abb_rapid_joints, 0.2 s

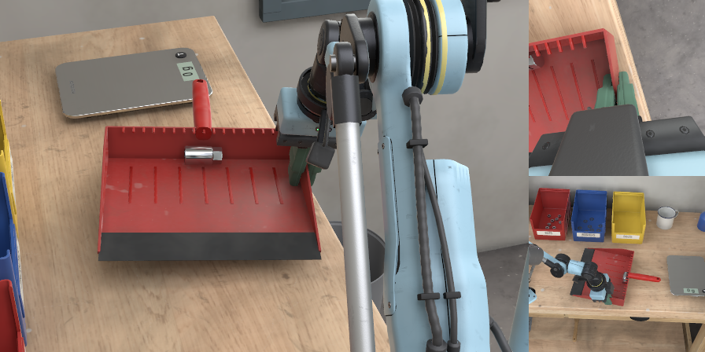R joints 57 44 126 10 74 -3, 322 -431 38, 29 -15 -95, -80 -58 -15, 7. Camera -83 372 656, 41 -71 -57, -87 -49 -1
MoveAbsJ [56.9,44.5,126.1,9.7,73.7,-3.2], vmax, fine, tool0;
g_MoveTo 7.4;

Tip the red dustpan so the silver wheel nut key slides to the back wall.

MoveAbsJ [55.8,44.4,128.0,7.0,72.4,-1.7], vmax, fine, tool0;
g_MoveTo 0.0;
